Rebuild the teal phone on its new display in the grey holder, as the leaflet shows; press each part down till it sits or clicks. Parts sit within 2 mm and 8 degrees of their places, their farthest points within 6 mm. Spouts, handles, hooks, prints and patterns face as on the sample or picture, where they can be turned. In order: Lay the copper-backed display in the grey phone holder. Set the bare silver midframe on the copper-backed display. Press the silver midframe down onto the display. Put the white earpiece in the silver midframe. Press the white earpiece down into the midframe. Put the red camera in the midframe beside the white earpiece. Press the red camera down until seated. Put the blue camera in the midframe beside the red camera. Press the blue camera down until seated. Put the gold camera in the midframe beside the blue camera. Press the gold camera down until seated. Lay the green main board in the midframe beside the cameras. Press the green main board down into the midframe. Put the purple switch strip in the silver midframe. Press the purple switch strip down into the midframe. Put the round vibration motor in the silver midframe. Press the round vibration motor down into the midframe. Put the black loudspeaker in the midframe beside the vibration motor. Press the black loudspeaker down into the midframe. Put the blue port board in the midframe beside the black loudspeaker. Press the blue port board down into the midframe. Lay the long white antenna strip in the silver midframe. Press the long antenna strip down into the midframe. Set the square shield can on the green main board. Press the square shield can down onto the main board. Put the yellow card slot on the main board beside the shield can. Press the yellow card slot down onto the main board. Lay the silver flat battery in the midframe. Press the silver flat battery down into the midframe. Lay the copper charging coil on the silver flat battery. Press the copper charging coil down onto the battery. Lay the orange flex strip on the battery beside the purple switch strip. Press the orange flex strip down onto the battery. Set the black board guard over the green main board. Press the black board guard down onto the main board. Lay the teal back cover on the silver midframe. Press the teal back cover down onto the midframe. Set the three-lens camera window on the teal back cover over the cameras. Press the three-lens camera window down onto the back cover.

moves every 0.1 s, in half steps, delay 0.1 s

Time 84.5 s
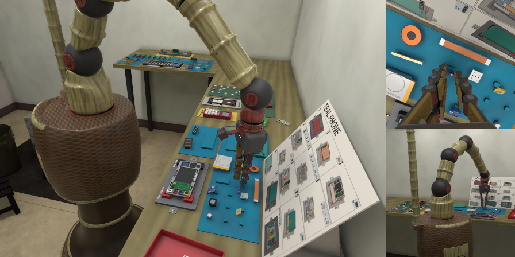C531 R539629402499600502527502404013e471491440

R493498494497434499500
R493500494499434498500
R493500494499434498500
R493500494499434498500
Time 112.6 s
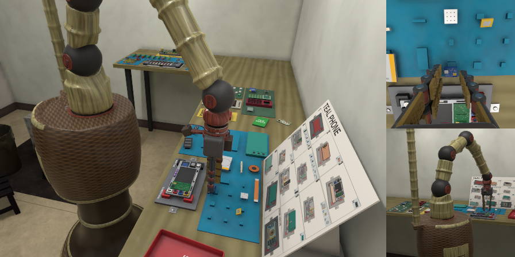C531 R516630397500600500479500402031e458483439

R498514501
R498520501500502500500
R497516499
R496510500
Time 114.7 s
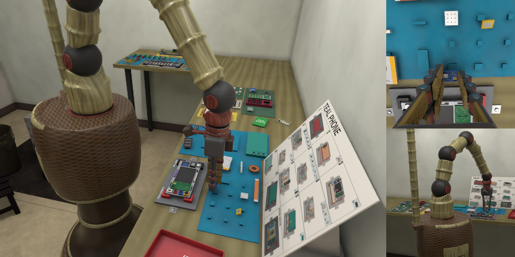C531 R516630397500600500478500402024e458483439

R557496526
R557498526
R555496527
R548500526
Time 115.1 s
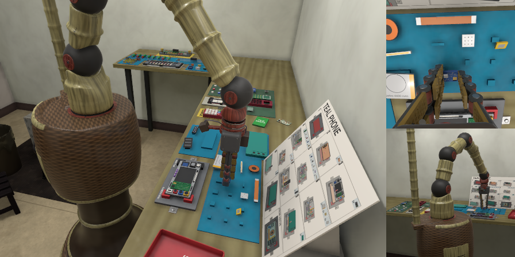C531 R529630403499600499478499402024e464486441

R541508521
R526518514
R511522506
R498518501
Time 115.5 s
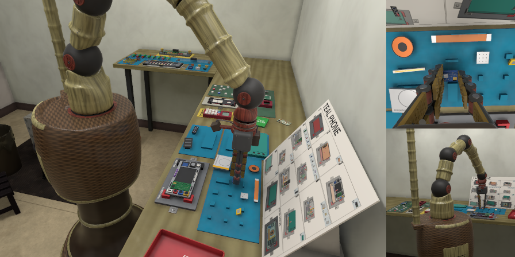C531 R536632407499600500478499402024e469489443

R496506500
hold
hold
hold
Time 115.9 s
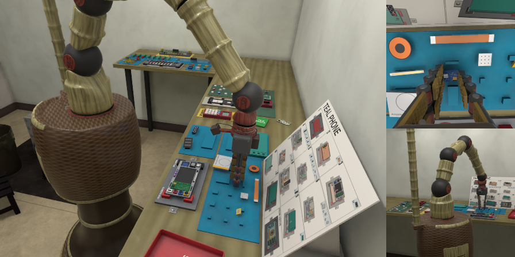C531 R536634407500600500478500402024e470491442

R498496501500500500510
R498496501500500500507
hold
hold
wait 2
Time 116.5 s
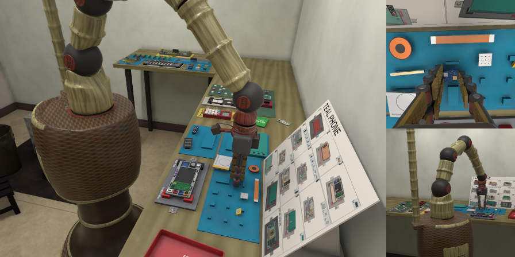C531 R536634407500600500478500402028e470491442

hold
hold
R500500500499498498500
R503504501
hold
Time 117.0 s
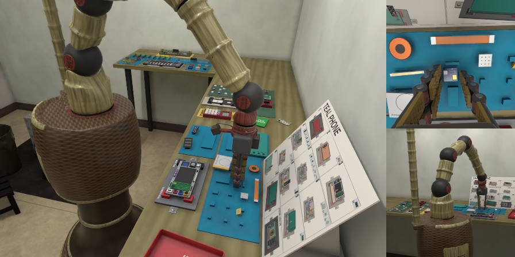C531 R536635406500600499479499402031e470491442

hold
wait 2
R497496499500500500489
hold
hold
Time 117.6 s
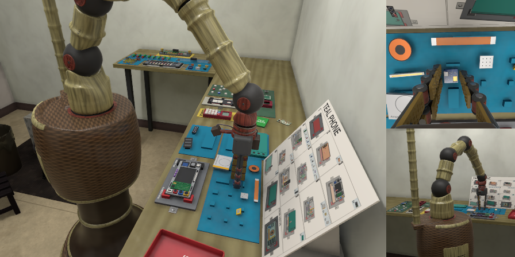C531 R537635407500600499479499402031e471491442

hold
hold
hold
hold
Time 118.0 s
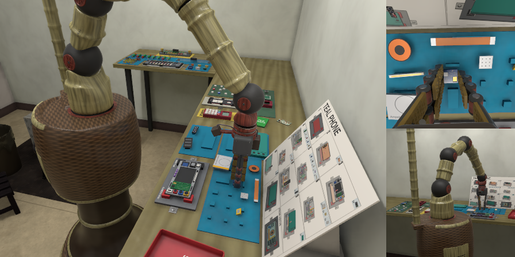C531 R537635406500600499479499402025e471491442

hold
R496484502
R495462503
R480444509
R451442523
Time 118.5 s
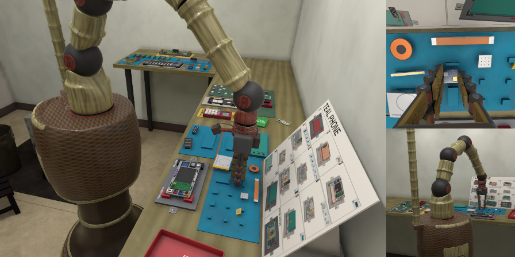C531 R537633406500600499479499402024e470490443

R421456535
R401476544500502500500
R391492547
R390498547502502504500
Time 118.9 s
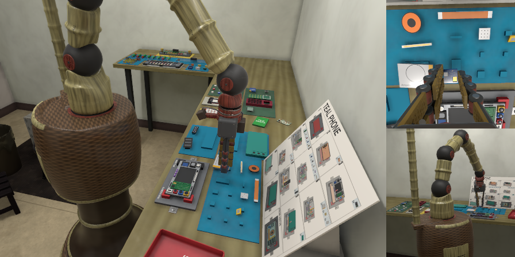C531 R526624411501600499479499402024e458479448

R395498545
R403502543501502502500
R419514536
R441524525
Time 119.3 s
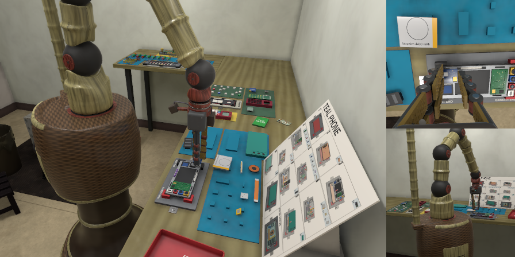C531 R503625422500600499477499403024e447472454

R465524514
R484514508
hold
hold
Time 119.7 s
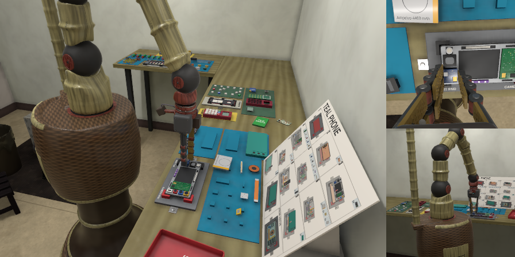C531 R495629425500600499477499403024e445472454

hold
R497502499
R497506499
R498508501
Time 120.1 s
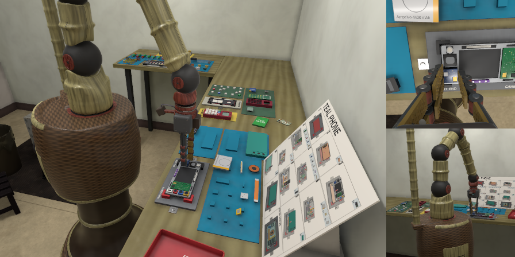C531 R495629425500600499477499403024e445472454

R500504500
R498502501
hold
hold
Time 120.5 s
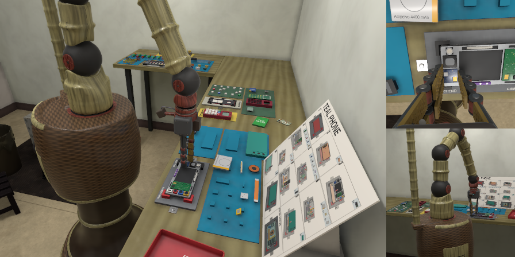C531 R495631425500600500477500403024e446473454

R498498501500500500510
R498496501500500500504
hold
hold
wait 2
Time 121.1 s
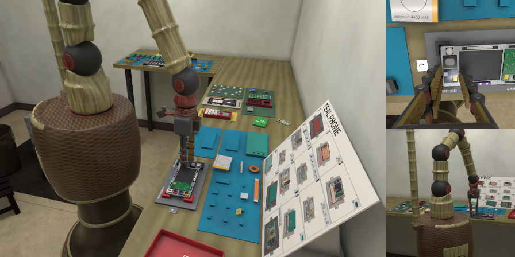C531 R495631425500600500477500403029e446473454

R497486499
R496478500
R498478501
R496490502
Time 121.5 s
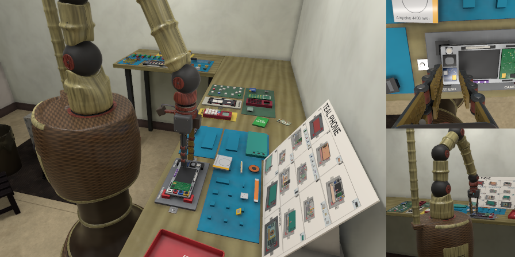C531 R495628425500600500477500403029e445472454

hold
hold
hold
R493498499500500500471
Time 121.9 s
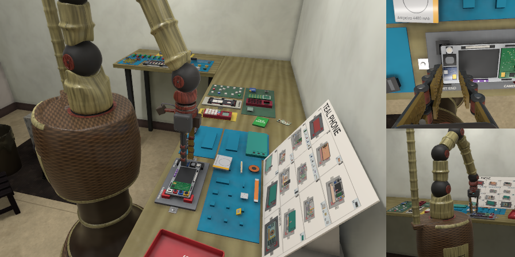C531 R495628425500600500477500403029e444472455

R488496497
R485496496
R487496495
R487500495
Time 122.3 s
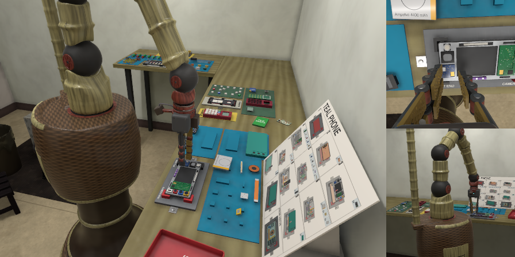C531 R493628424500600500477500403027e443472454

R489502496
R492506497
R496508500
R496508502
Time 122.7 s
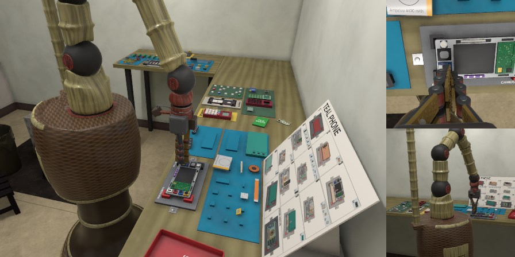C531 R492629423500600500477500403000e443472454

R496510502
R495520503
R491530504
R489538505
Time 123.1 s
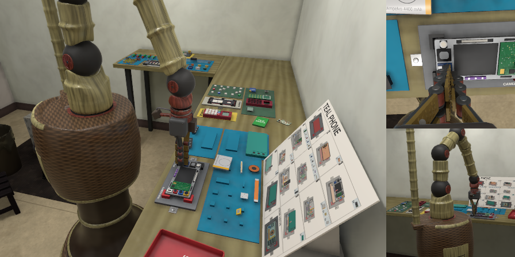C531 R491631424500600499477499403000e444473453

R487544506
R487542506
R489534505
R493518503
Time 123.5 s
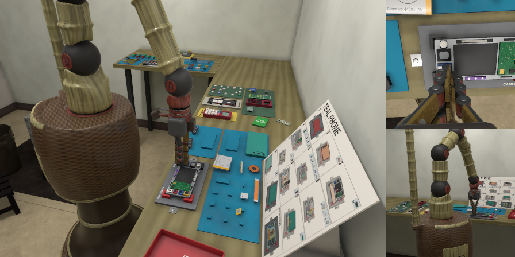C531 R491631424502600498477499403000e444473453

R496500502
R498498501
hold
hold
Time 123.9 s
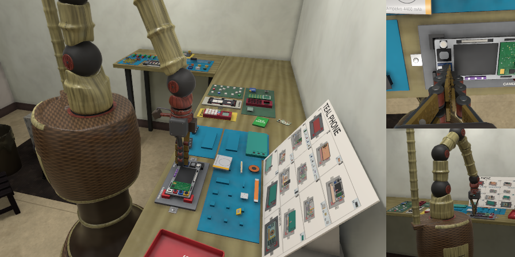C531 R492631424500600500477500403000e444473453

R509480500500520500513
R522466501500538500500
R551464500500554500500
R570480503500562500500
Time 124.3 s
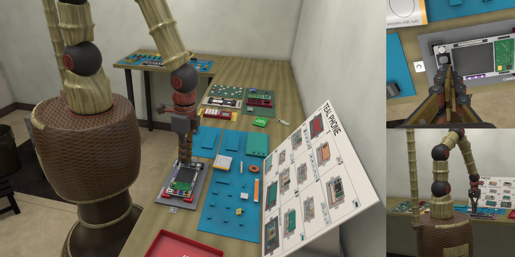C531 R495627424500600500461500408000e444472454

R587492501500568500500
R587496501502568499500
R585498502501568497500
R585496502499570498500
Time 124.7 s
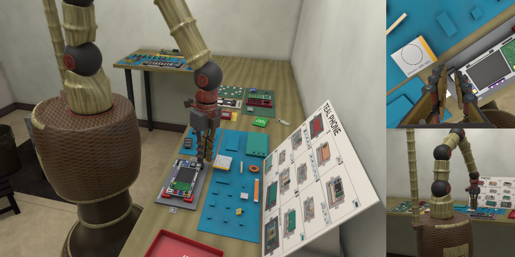C531 R512626424499600500424499435013e452475453

R583496503499570498500
R587496501499568498500
R585498502499568498500
R583504503499566498500
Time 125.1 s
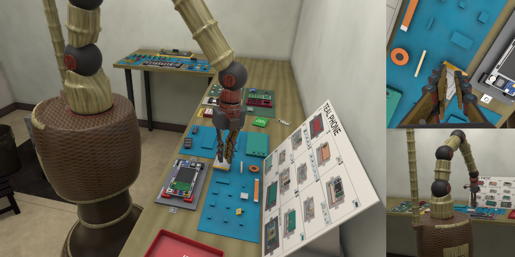C531 R530626424499600500403499477013e462480453

R569512501501558497500
R549520501501546497500
R524514500499528498500
R507502501499512498500
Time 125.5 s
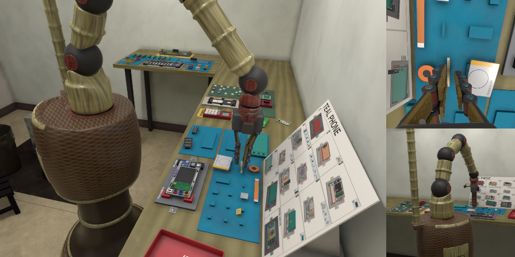C531 R543630424499600500401499514013e471487452

hold
hold
hold
R497506499
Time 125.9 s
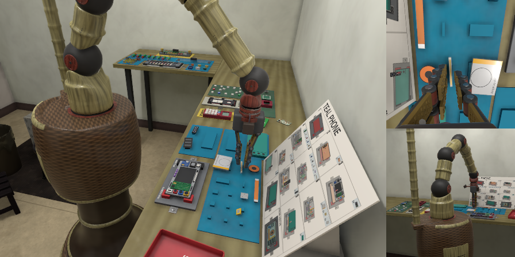C531 R543630424500600500401500517013e472488452

R497514499
R496520500
R498514501
R496508502
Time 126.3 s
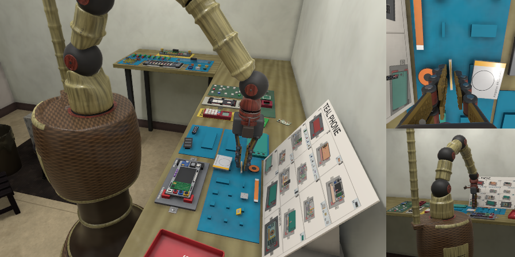C531 R543633424500600500401500517013e473489451

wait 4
R498496501500500500487
hold
hold
hold
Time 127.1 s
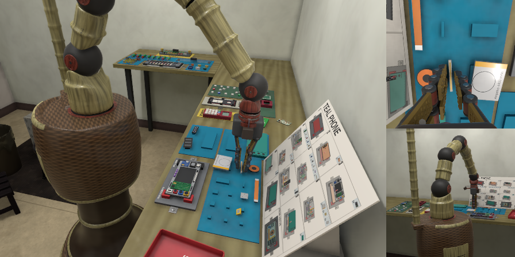C531 R543634424500600500401500516013e474490451

hold
hold
hold
hold
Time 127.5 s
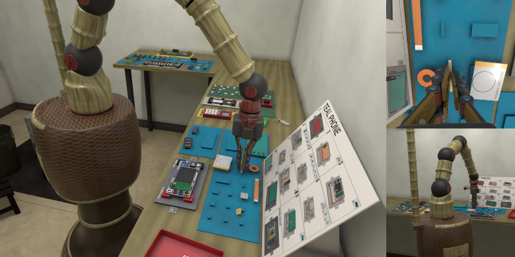C531 R543634424500600500401500516004e474490451

hold
hold
R496486500
R493466499
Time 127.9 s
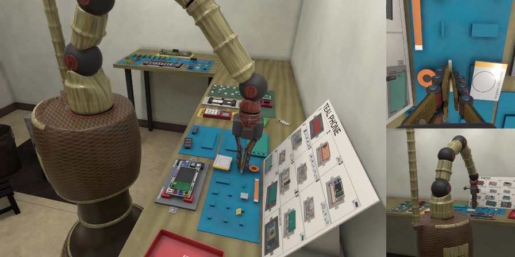C531 R543634424500600500401500516004e474490451

R479452492
R453450485500502500500
R425464476500504500500
R405480467500506500500
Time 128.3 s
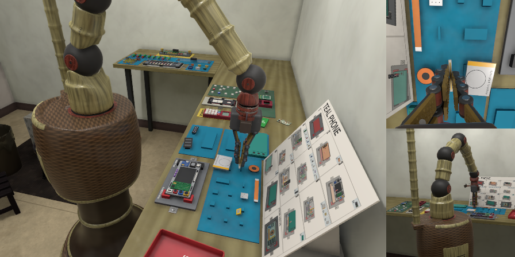C531 R539627423500600500401500517004e468485452

R396494463
R396498463501504502500
R402500466498504501500
R411504471498506501500
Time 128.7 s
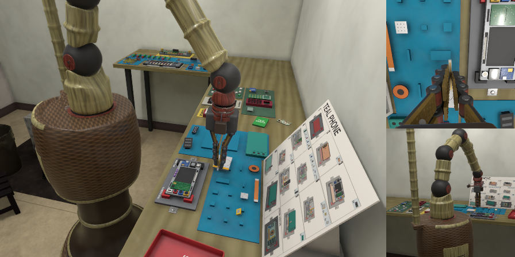C531 R522625417501600500402501520004e457478449

R427512477
R448522483
R468524488
R487512495
